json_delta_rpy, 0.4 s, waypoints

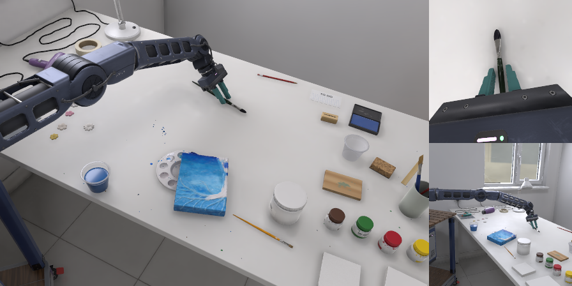R 1095 393 768, 44 -44 -78, -81 -57 -14, 24. Camera 616 -593 1633, 29 63 -71, 94 -34 9

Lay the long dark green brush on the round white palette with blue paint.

{"arm": {"position": {"x": -2.1, "y": -2.6, "z": 9.8}, "rotation": {"roll": 0.0, "pitch": 0.0, "yaw": 2.0}, "grip": 0.00}}
